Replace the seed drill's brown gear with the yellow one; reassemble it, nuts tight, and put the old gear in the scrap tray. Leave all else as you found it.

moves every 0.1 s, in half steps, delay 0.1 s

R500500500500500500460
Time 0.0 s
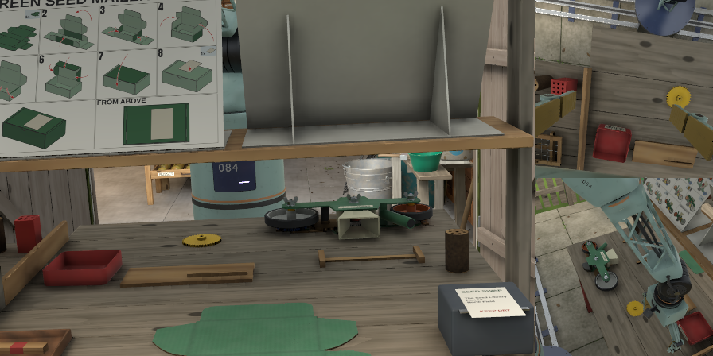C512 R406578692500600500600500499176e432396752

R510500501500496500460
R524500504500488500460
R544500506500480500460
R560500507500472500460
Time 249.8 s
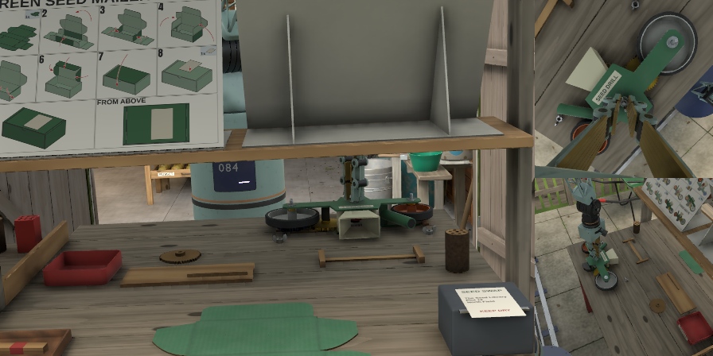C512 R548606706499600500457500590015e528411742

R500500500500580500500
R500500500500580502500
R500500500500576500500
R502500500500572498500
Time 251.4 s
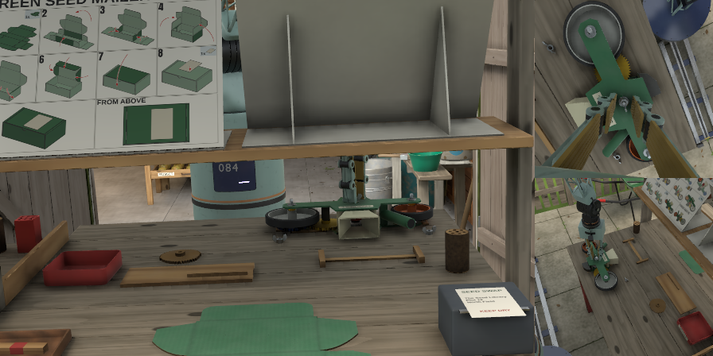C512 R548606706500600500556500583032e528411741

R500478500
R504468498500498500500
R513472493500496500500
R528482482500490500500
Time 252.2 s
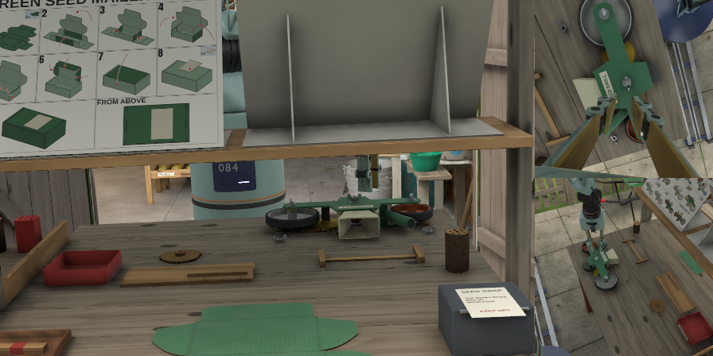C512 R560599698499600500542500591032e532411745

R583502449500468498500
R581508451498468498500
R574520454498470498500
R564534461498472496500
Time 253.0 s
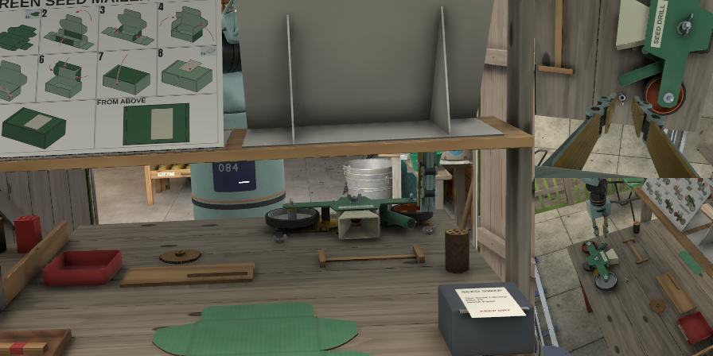C512 R587609682499600501502499600032e547429736

R498520500
R498508500498500498500
hold
hold
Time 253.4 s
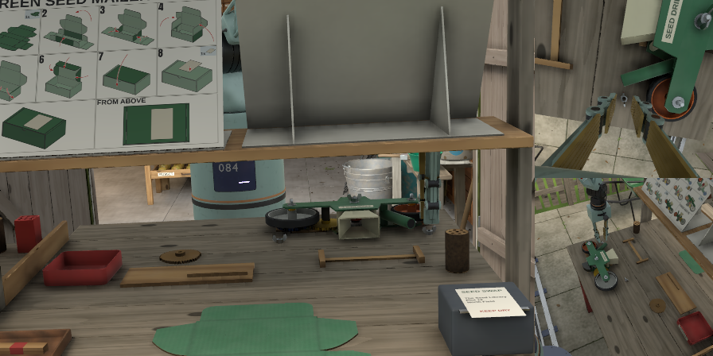C512 R587614681499600500498500600032e549432734

R500516500
R500530500
R500536500
R500528500
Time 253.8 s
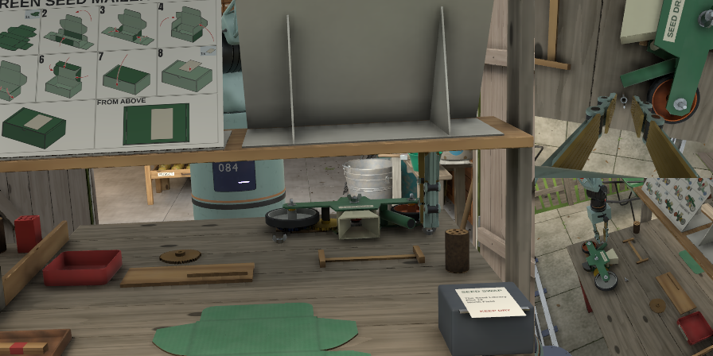C512 R587618681500600500498500600032e550434733

R500514500
R500506500
hold
R500500500
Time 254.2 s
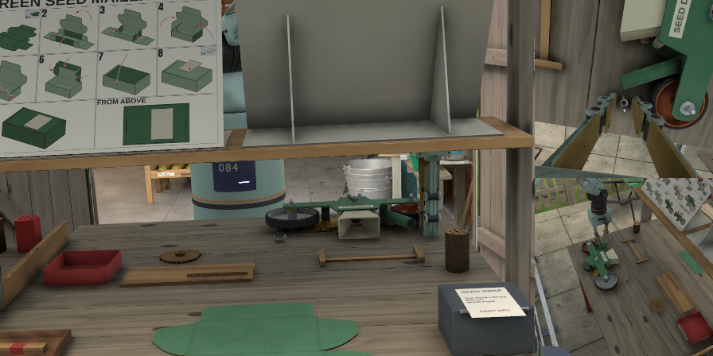C512 R587622681500600500498500600032e551437732

R500500500500500500467
hold
R500500500
hold
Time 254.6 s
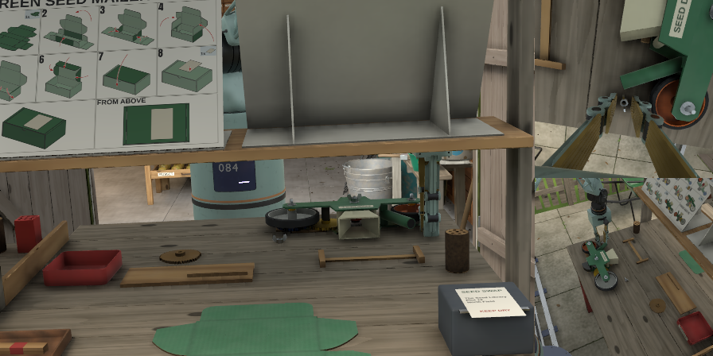C512 R587622681500600500498500600025e551437732

hold
hold
R500496500
R500480500
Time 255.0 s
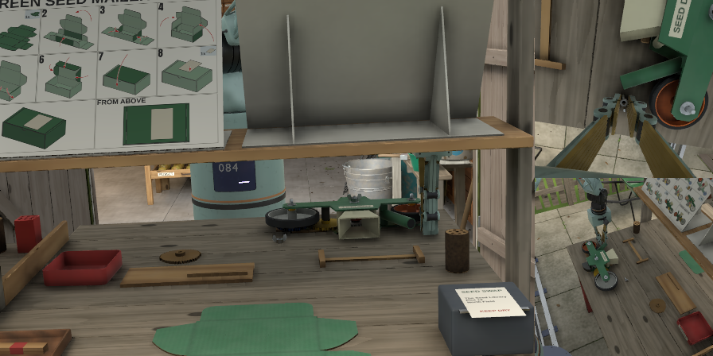C512 R587622681500600500498500600014e551437732

R500462502
R499442506
R497430512500504500500
R494428522502508500500
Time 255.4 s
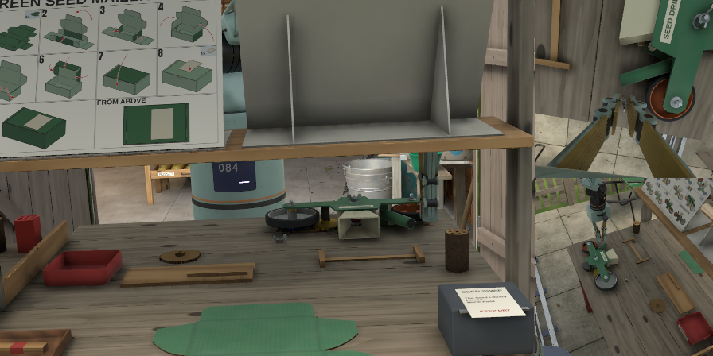C512 R587612682500600499498501600014e549431735

R491434533502510500500
R490456545502512502500
R487474557502516502500
R486492567502520502500
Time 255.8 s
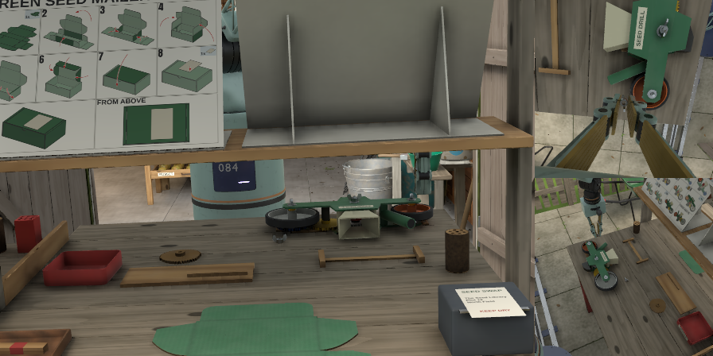C512 R585600691501600499507501600014e544419744

R484502569504520500500
R487508553504516500500
R491512533504510500500
R497510516504506502500
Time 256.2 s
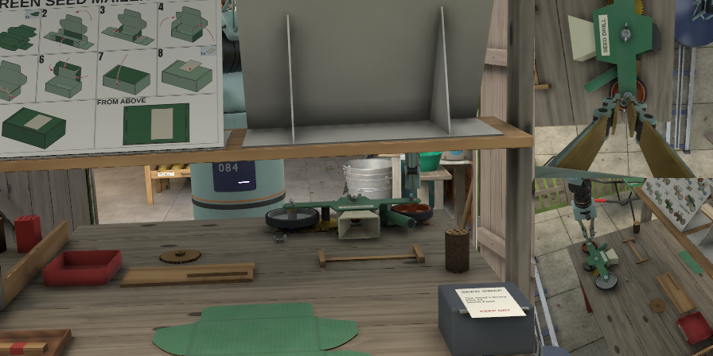C512 R582600704501600499521501598014e544413750

R497506506
hold
hold
hold
R500510500
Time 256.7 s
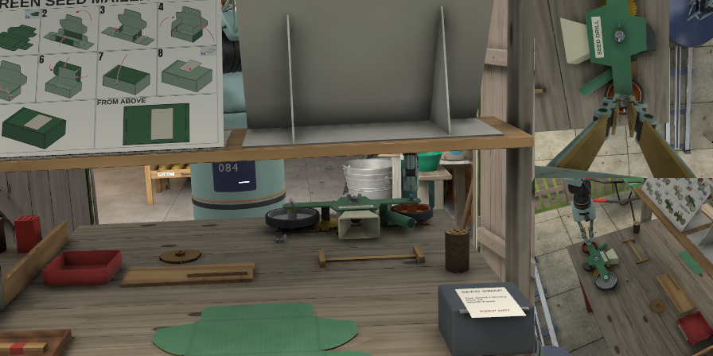C512 R581601705499600500523500597014e545414750

R502518500
R502520500
R500514500498506498500
R500508500498534498500
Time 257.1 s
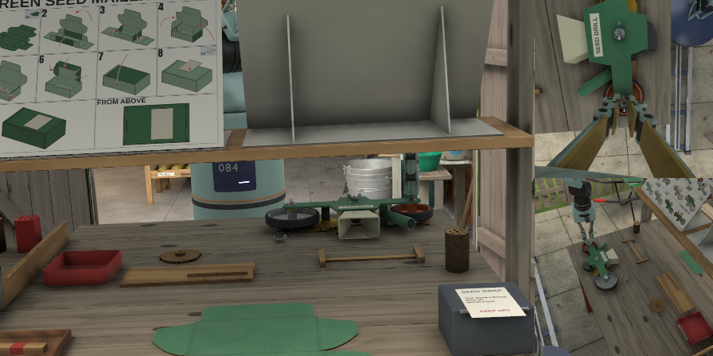C512 R581604705499600501523499597014e546416748

R500504500500564500500
R500502500500576500500
R500502500500578500500
R500502500500578500500
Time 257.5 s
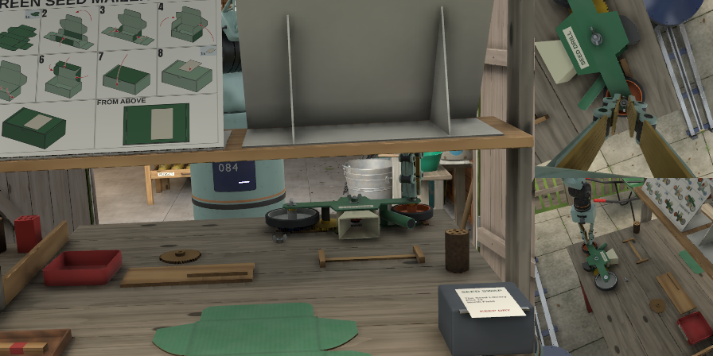C512 R581605705500600500559500581014e547416748

R500502500500578500500
R500502502500578500500
R500502500500576498500
R500500500500576500500
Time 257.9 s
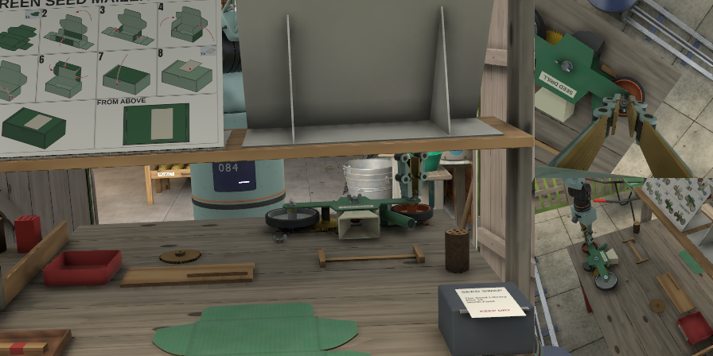C512 R581605705500600500595500532014e547416748

R500500500500578500500
R502500502500578498500
R500500500500578498500
R500500500500576500500
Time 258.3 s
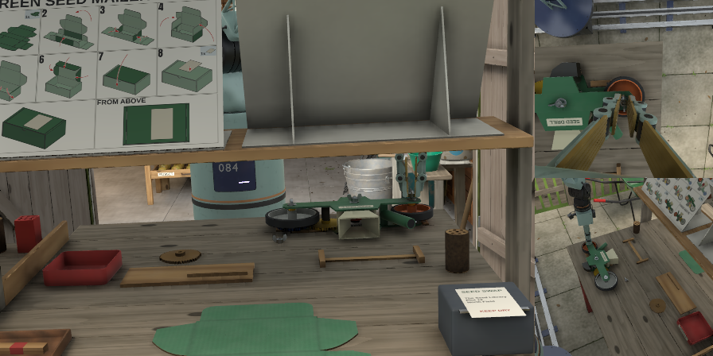C512 R581605705500600500596500473014e547416748

R500500500502576500500
R502500500500578498500
R500500500500578500500
R500500500500576500500
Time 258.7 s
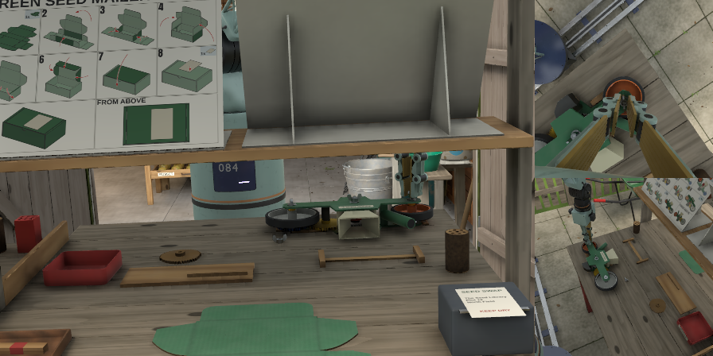C512 R581605705500600500558500419014e547417748

R500500500500576498500
R502500500500578498500
R502500500500578502500
R502500500500576502500
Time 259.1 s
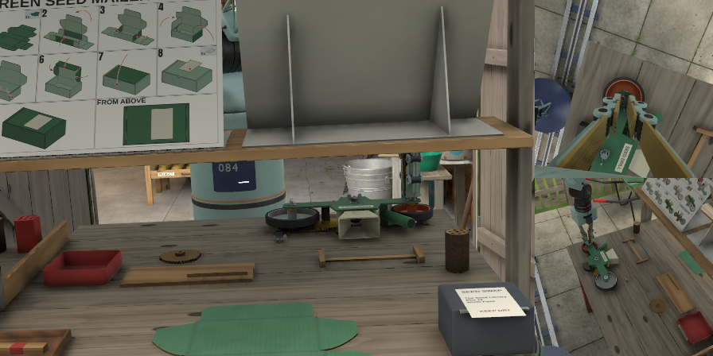C512 R581605705501600500509500400014e546416748

R500500500500578498500
R500500500500578496500
R500500500500572500500
R502500500500542502500
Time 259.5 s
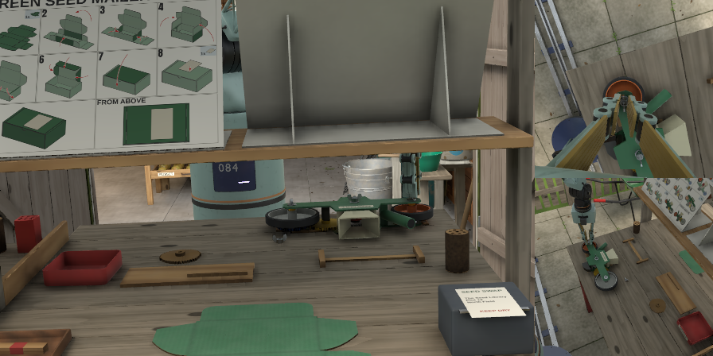C512 R581605705501600500445501416014e546416748

R502500500500512500500
hold
R500500500500500500500
hold
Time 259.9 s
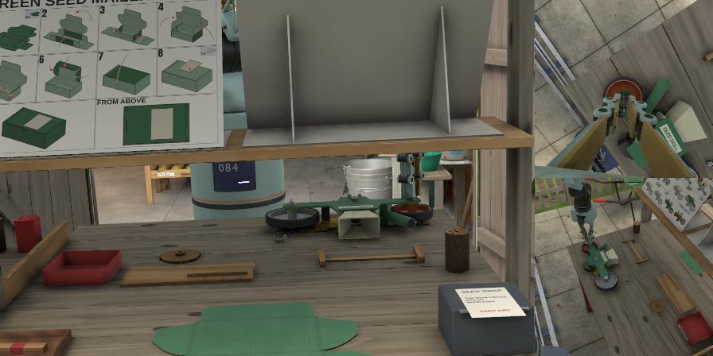C512 R581605705500600500435500424014e546416748

R500500500500500500526
R502500500500494500500
R502500500500486500500
R500500500500474500500
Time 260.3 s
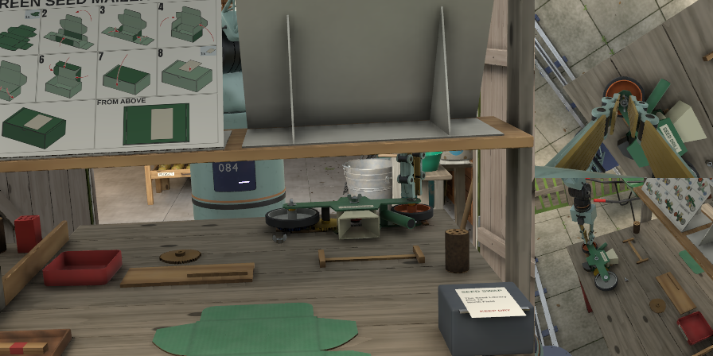C512 R582605705500600500437500423025e547417748

R498500502500462500500
R498500500500444500500
R500500500500430500500
R500500500500424500500
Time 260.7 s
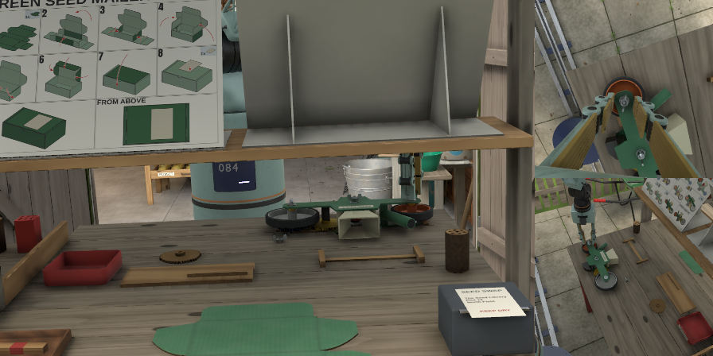C512 R581605705500600500462500407041e546416748

R500500500500422500500
R500500500500422500500
R500500500500422500500
R500500500500422500500
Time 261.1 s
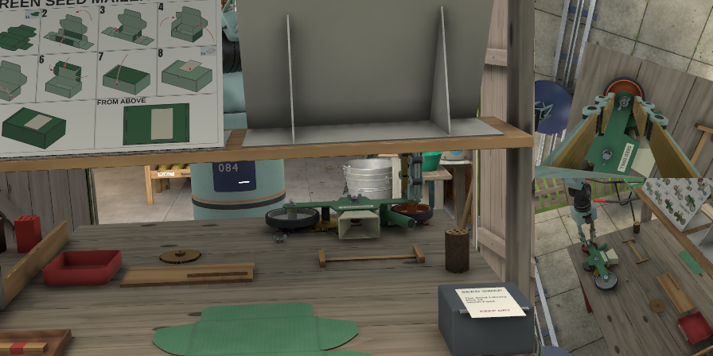C512 R581605705500600500521500402041e546416748

R500500500500424500500
R500500500500424500500
R500500500500422500500
R500500500500422500500
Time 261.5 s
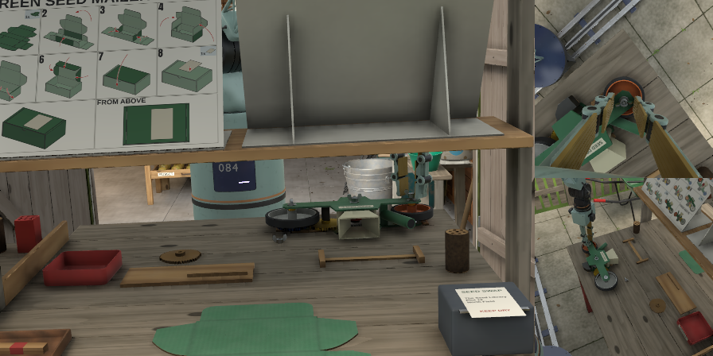C512 R581605705500600500573500431041e546416748

R500500500500422500500
R500500500500422500500
R500500500500422500500
R500500500500422500500
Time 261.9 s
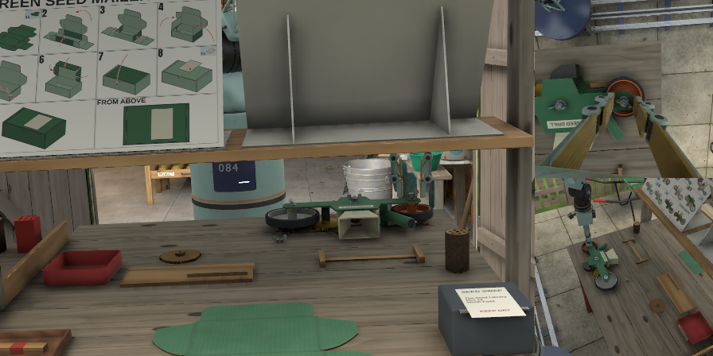C512 R581605705500600500599500485041e546416748

R500500500500422500500
R500500500500422500500
R500500500500422500500
R500500500500424500500
